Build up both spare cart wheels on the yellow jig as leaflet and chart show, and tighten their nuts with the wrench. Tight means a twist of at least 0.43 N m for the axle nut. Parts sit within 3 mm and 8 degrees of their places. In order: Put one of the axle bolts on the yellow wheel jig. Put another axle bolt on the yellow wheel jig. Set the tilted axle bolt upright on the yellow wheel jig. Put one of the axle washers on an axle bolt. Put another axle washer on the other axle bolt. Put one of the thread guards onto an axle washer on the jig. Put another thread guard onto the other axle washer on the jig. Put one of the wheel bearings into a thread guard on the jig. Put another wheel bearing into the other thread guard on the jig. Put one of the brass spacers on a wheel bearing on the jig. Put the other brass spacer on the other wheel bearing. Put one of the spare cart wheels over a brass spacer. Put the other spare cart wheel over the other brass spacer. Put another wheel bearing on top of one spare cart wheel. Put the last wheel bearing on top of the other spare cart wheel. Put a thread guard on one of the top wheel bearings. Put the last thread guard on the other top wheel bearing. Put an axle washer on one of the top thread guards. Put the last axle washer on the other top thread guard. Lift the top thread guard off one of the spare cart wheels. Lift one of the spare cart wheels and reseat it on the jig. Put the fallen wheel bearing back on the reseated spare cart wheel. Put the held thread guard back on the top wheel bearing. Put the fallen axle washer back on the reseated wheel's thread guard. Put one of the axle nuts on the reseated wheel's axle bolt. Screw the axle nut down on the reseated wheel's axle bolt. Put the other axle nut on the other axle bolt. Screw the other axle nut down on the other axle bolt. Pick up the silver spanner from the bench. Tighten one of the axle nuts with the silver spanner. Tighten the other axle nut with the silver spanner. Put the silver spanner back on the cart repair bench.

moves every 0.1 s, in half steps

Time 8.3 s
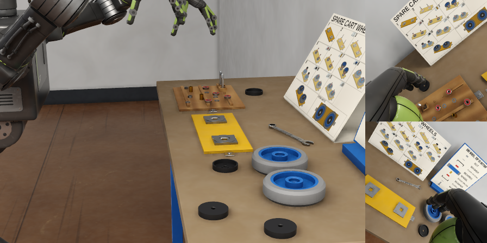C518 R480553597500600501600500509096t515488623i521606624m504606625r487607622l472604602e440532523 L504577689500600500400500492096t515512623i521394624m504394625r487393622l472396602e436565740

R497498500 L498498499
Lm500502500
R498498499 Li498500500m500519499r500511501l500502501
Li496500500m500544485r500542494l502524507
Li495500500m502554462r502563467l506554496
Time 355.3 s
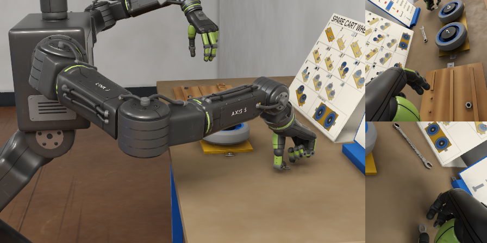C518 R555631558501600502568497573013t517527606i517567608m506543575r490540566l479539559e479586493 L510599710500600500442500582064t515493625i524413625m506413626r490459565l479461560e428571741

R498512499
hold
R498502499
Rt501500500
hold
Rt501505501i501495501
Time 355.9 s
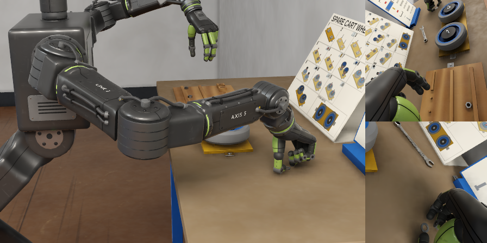C518 R555633558502600503568497573012t517527606i517566607m506543575r490540566l479539559e479587493 L510599710500600500442500582064t515493625i524413625m506413626r490459565l479461560e428571741

hold
Rt500504500
Rt500502500i500495500
Ri500495500
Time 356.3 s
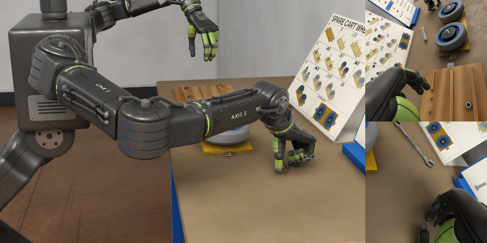C518 R555633558502600503568497573005t518532606i518561608m506543575r490540566l479539559e479587493 L510599710500600500442500582064t515493625i524413625m506413626r490459565l479461560e428571741

Rt500502500i500495500
Rt500501500i500500501
R497502498t500501499i500498499m500500499r500500499l500500499
Rt500502498i500497498m500500497r500500497l500500497
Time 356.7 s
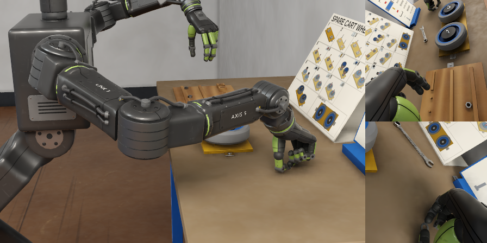C518 R555633558502600503568497573003t518533606i518558608m506543574r490540565l479539559e479587493 L510599710500600500442500582064t515493625i524413625m506414626r490459565l479461560e428571741

R497496498i501497498
R497488498t500504498i501495498m500500497r500500497l501501497
R498482499m500500497r500500497
R498482499t500503499i500496499m500500497r500500497l501501498
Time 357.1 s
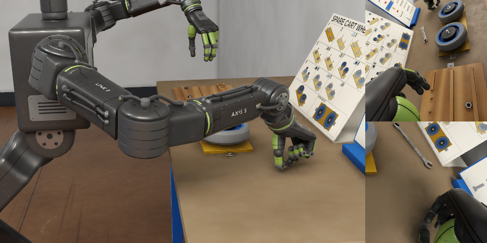C518 R555631558502600502568497573003t518533606i518558608m506543570r490540561l479540555e479586493 L510599710500600500442500582064t515493625i524413625m506414626r490459565l479461560e428571741

Rt500502499m500500497r500501498l500500498
Rl500500499
hold
hold
R499466502
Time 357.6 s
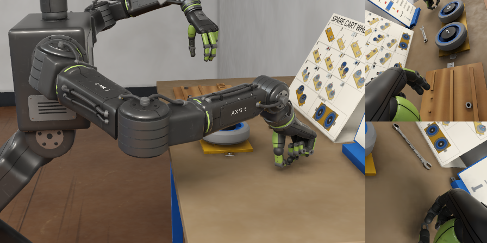C518 R555630558502600502568497573003t518533607i518558608m506543567r490541560l479540554e479586493 L510599710500600500442500582064t515493625i524413625m506413626r490459565l479461560e428571741

R497434508
R490414523
R480412540e519466512
R472426564e526470519
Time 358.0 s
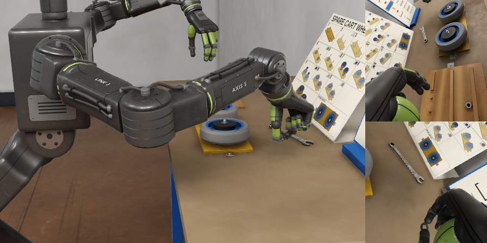C518 R553614563502600502568497573003t518533607i518558608m506543567r490541560l479540554e481580494 L510598710500600500442500582064t515493625i524413625m506413626r490459565l479461560e428571741

R463452582e529476524
R457474593
R458488596
R456496597
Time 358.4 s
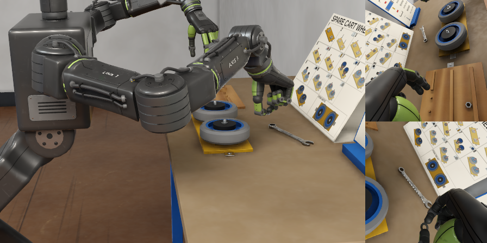C518 R544607583501600502568497574003t518533607i518558608m506543567r490541560l479540554e488577501 L510599710500600500442500582064t515493625i524413625m506413626r490459565l479461560e428571741

R455498596
R455498596
R456498597502500501500e541492561
R456498597
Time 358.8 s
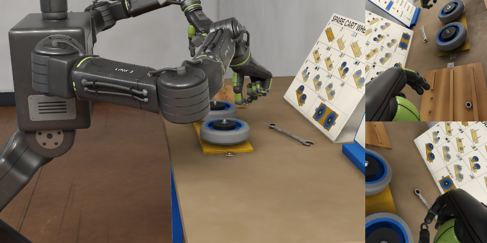C518 R535607604501600502568498573003t518533607i518558608m506543567r490541560l479540554e497576513 L510599710500600500442500582064t515493625i524413625m506413626r490459565l479461560e428571741

R455498596
R456498595
R456496595
R456498597e527488593
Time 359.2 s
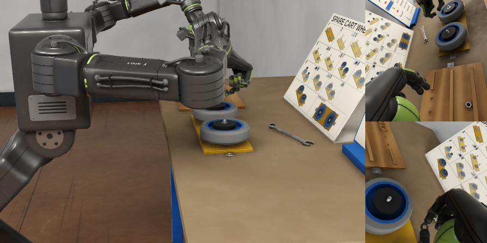C518 R525607626500600502568498574003t518533607i518558608m506543567r490541560l479540554e505575531 L510599710500600500442500582064t515493625i524413625m506413626r490459565l479461560e428571741

R459502591e520488590
R468512569
R479524542
R491518516
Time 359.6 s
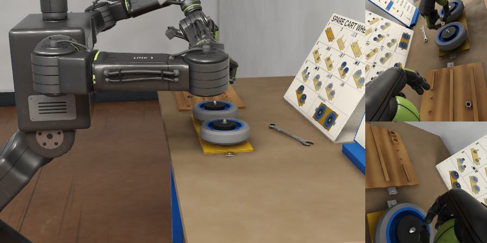C518 R518611642500600502568498573003t518533607i518558608m506543567r490541560l479540554e508574546 L510599710500600500442500582064t515493625i524413625m506413626r490459565l479461560e428571741

R494504501
hold
hold
R498516499
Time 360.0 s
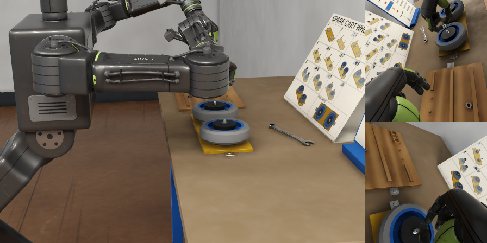C518 R518611642501600502568498573003t518533607i518558608m506543567r490541560l479540554e508575546 L510599710500600500442500582064t515493625i524413625m506413626r490459565l479461560e428571741

R498530499
R500528497
R500516497
hold
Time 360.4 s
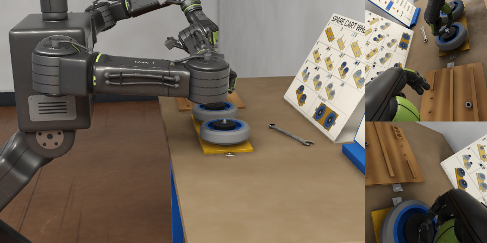C518 R518617642500600502568498574003t518533607i518558608m506543567r490541560l479540554e508578546 L510599710500600500442500582064t515493625i524413625m506413626r490459565l479461560e428571741

R497500498
hold
hold
hold
R500502497
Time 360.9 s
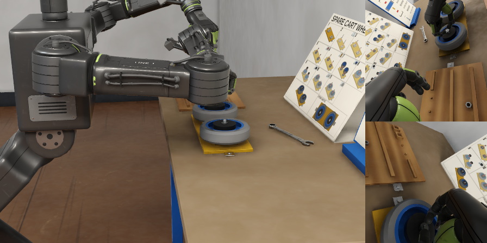C518 R518617642501600502568498574003t518533607i518558608m506543567r490541560l479540554e508579546 L510599710500600500442500582064t515493625i524413625m506413626r490459565l479461560e428571741

R500506497
R498508499
R498508499
hold
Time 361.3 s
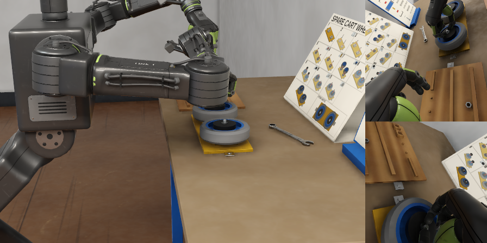C518 R518619642501600502568498574003t518533607i518558608m506543567r490541560l479540554e508580546 L510599710500600500442500582064t515493625i524413625m506413626r490459565l479461560e428571741

hold
hold
Lt500501500m500501499
Lt501505500i498494501m499512496
Lt501511500i495487500m499531481
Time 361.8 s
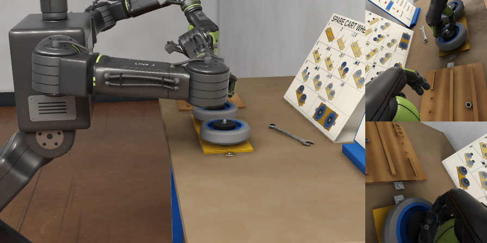C518 R518619642501600502568498573003t518533607i518558608m506543567r490541560l479540554e508580546 L510599710500600500442500582065t515494625i523411626m506417624r490459565l479461560e428571741

Lt501516499i494485499m499536464
Lt500514498i494488497m500527461
Li498494498m500510473
Li498498499m501503489
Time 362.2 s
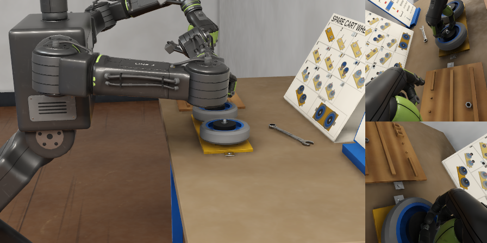C518 R518619642501600502568498573003t518533607i518558608m506543567r490541560l479540554e508580546 L510599710500600500442500582070t515511623i517397625m505455582r490459565l479461560e428571741

Lm501502493
Lm501501495
Rt500501499m500500501l500500501 Lt500498501i499501501
Rt500501500i501498499 Lt500485501i499512501m500500499
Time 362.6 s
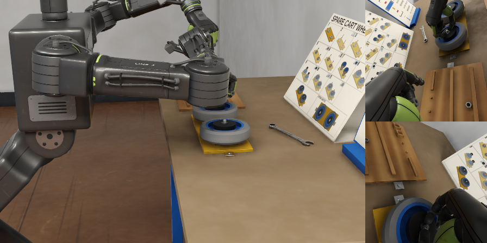C518 R518619642501600502568498573003t518533607i518558608m506543568r490541560l479540554e508580546 L510599710500600500442500582071t515512623i516396624m506456574r490459565l479461560e428571741

Rt500499500i500501500m500500499l500500499 Lt500484499
Rt500497500i500503500m500500499l500500499 Lt500488498i500513495
Rt500495501i499505500 Lt500492493i500511488
Rt500493501i499508500m500500502r500500502l500500502 Lt501489486i501512483
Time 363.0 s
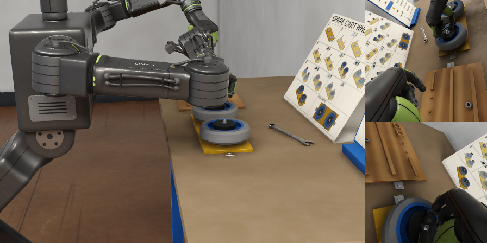C518 R518620642501600502568498573007t518530607i518561608m507543567r490541560l478540554e508580546 L510599710500600500442500582043t515494621i515416620m506456574r490459565l479461560e428571741

Ri499508500m500500505r500499503l501499504 Lt500490486i501510488
Rt499496500i499506500m500500505r500498503 Lt501489489i502510494
Rt499498499i499504500m500500504r500499503l501499503 Lt501489496i501509499
Ri500500499l500500502 Lt501493499i501505500
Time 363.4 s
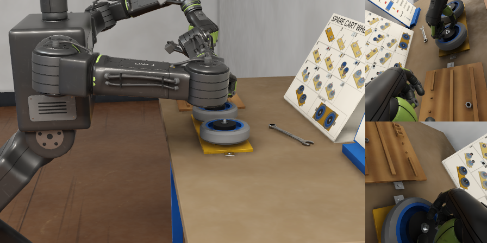C518 R518619642501600502568498573016t517525607i517569608m506543572r490539564l479539558e508580546 L510599710500600500442500582022t517479607i517429608m506456574r490459565l479461560e428571741

Rt500504499i500496499r500501502 Lt501492500i501505500
Rt501510497i502491497m500500498r500501499l500501499 Lt500501499i501503499
Rt502516494i503486494m500500497r500500497l500500497 Lt500495497i501510496m500500497r500500498l500499498
Rt500501500i500498500m500500501r500500501l500500501 Lt500499500i500501500m500499500r500501501l500499500
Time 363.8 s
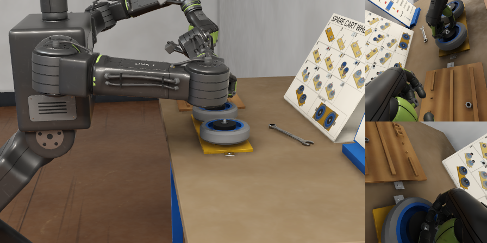C518 R518620642500600502568498574002t518534604i519560604m507543571r490540563l479540558e508580546 L510599710500600500442500582013t517474606i518436606m506457573r490459565l479461559e428571741

Rt499493503i498507503m500500503l500500502 Lm500500501l500500501
Rt499490503m500500502l500500502 Lt500498500i500502500m500500501r500500501l500500501
Rt500495502m500500501 Lt500499500i499499501m500500501
R500480497 L494504495500508500500
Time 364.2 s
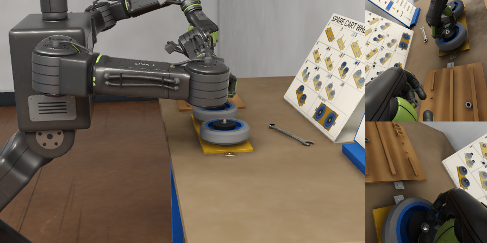C518 R518620642501600502568498573013t517527606i517566607m507543574r490540566l478539559e508580546 L510599710500600500442500582009t517471606i518437607m506456574r490460566l478461560e428571741

R498450496 L488514489498518499500
R500426483500502500500 L483522482498526499500i500499500
R502416461500504500500e497450470 L478526479498534499500
R504430435500506500500 L477530478498538499500
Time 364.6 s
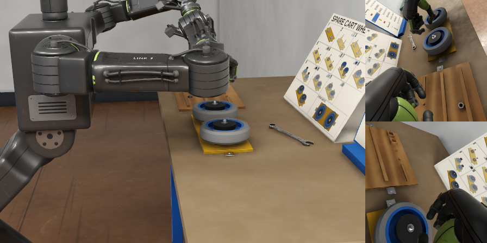C518 R519606638501600502569498572013t518527607i517567607m507543574r490540566l478539559e508572543 L507604707500600499459501591011t517471606i517434608m506456575r490460566l478461559e428572741

R505458411500510500500 L478532476498536499500
R507480398499512502500 L480546477497534500500
R507492395499512502500 L481566478497534500500
R507498395499512502500 L485574486498524499500
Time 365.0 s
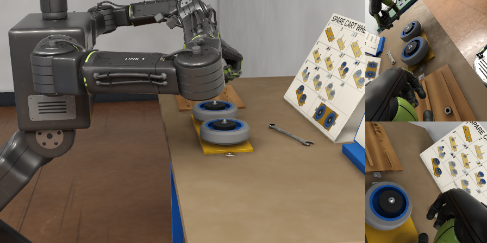C518 R520600618500600502575498567013t518527607i517567607m507543574r490540566l478539559e503571525 L503615703500600497484503599011t517471606i518434608m506456575r490460566l478461559e430574741

R507498395500512500500e456502412 L490568493498512499500
R506498396500512500500e449500411 L495544496e500502503
R507498395499512502500 L497516498
R508498393497512500500
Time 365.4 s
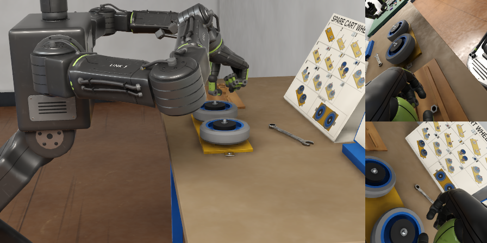C518 R522600595500600502581498559013t518527607i517567607m507543574r490540566l478539559e492571505 L502625702500600496490504599011t517471606i518434608m506456575r490460566l478461559e429575741

R508500393497512500500 L498498499
R507500395499512502500
R507498395500512500500
R505498394500512500500
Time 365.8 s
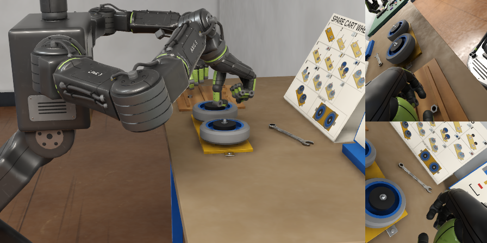C518 R524600572500600502586499552013t518527607i517567607m507543574r490540566l478539559e476573489 L502625702500600496490504599011t517471606i518434608m506456575r490460566l478461559e429575741

R507498395500512500500
R508498393497512500500
R507498395497512500500
R508498396500512500500
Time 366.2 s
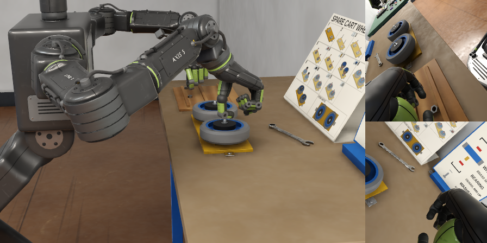C518 R526600549501600501590499543013t518527607i517567607m507543574r490540566l478539559e459573480 L502625702500600496490504599011t517471606i518434608m506456575r490460566l478461559e429575741

R507500398500512500500
R506498409500510500500
R504498428499508502500
R504500455497506500500
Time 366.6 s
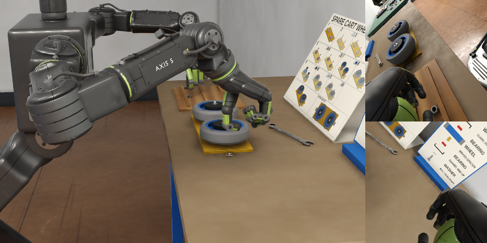C518 R528600529500600502593499537013t518527607i517567607m507543574r490540566l478539559e446573476 L502625702500600496490504599011t517471606i518434608m506456575r490460566l478461559e429575741

R502500481
R500498497500500500500
hold
hold
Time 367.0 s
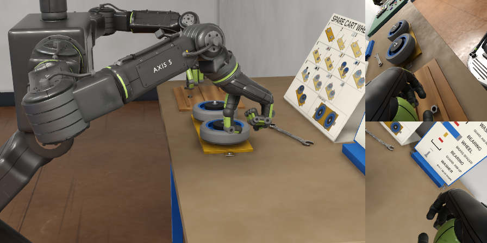C518 R528600527500600501593499536013t518527607i517567607m507543574r490540566l478539559e445573476 L502625702500600496490504599011t517471606i518434608m506456575r490460566l478461559e429575741

L500508500
L501522498500498500500
L500530500500496500500
L500526500
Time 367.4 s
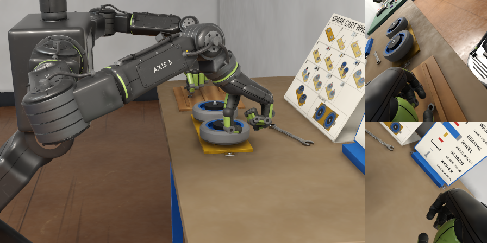C518 R528600527500600501593499536013t518527607i517567607m507543574r490540566l478539559e445573476 L502629702500600496488504599011t517471606i518434608m506456575r490460566l478461559e430576741

L498520499
L498514499
L500508500
hold
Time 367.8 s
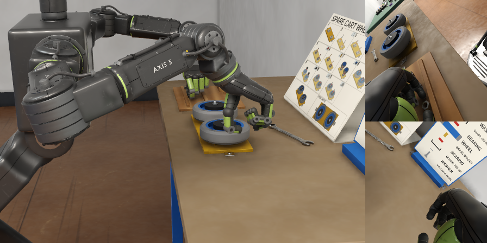C518 R528600527500600501593499536013t518527607i517567607m507543574r490540566l478539559e445573476 L502632702500600496488504599011t517471606i518434608m506456575r490460566l478461559e430576741

hold
Lt500500501i500501500
Lt500496501i500505500
hold
Lt500496500i501505500
Li501505500
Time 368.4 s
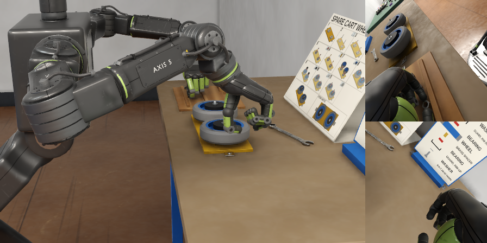C518 R528600527500600501593499536013t518527607i517567607m507543574r490540566l478539559e445573476 L502632702501600496488504599005t517468606i518439608m506456575r490460566l478461559e430576741

Lt500498500i500505500
Lt500503500i500502500
L497502500t500500499i500501499m500500499
Lt501497498i501503498m500500497r500500498l501500498
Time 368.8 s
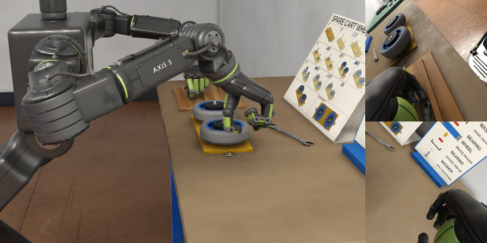C518 R528600527500600501593499536013t518527607i517567607m507543574r490540566l478539559e445573476 L502633702501600496488504599004t517468606i518442608m506456574r490460566l478461559e430576741

Lt501494498i501504498r500500497
Lm500500497r500500497l501500497
L497496500t500495499i501506498m500500497r500500497
L498490499t500495498m500500497r500500497l500500498
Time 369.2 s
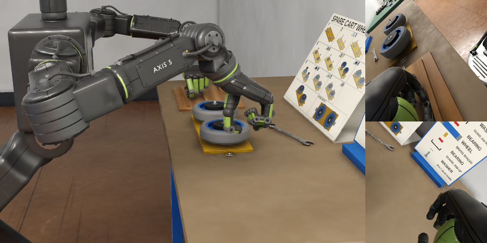C518 R528600527500600501593499536013t518527607i517567607m507543574r490540566l478539559e445573476 L502632702500600496488504599002t518466606i519442608m506456570r490460562l479460556e430576741

L500484500i501507497m500500497r500500497l500500498
L500482500t501494498m500500497r500500497l500500498
L500486500
Lt500494497m500500497r500499497l500499498
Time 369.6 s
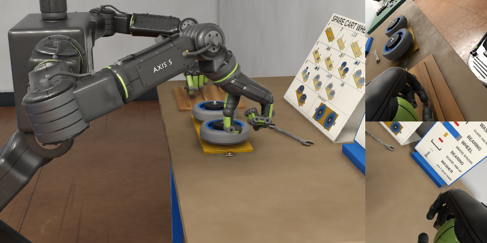C518 R528600527500600501593499536013t518527607i517567607m507543574r490540566l478539559e445573476 L502630702500600496488504599002t518466606i519443608m506456567r490460559l479460554e429576741

hold
Lm500500497l500499498
hold
L498480499500498500500m500499498r499499499l500499499
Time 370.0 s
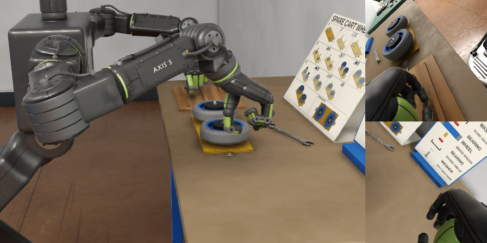C518 R528600527500600501593499536013t518527607i517567607m507543574r490540566l478539559e445573476 L502630702500600496488504599002t518466606i519443608m506456563r490459557l478459552e429576741

L500450497500496500500
L504426485500484500500
L508416466500464500500r500498499
L511430448502444501500
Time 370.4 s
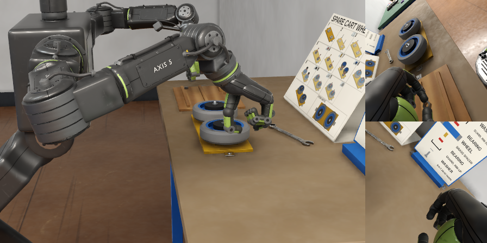C518 R528600527500600501593499536013t518527607i517567607m507543574r490540566l478539559e445573476 L503616698501600496474504596002t518466606i519443608m506455562r490458556l478458551e427574742

L514458438502430501500
L515480434500424500500
L515492436498428499500
L515496441498432499500
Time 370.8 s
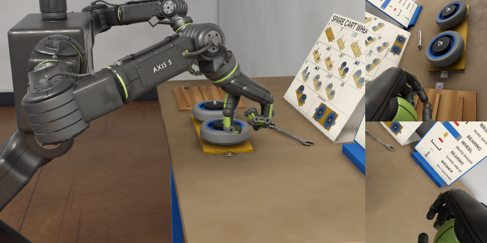C518 R528600527500600501593499536013t518527607i517567607m507543574r490540566l478539559e445573476 L506610685502600498429503570002t518466606i519443608m506455562r490457555l478458551e425573742

Re500502500 L515498441498432499500e538492496
L515500441500434500500
L516500439500432500500
L517500438498428499500
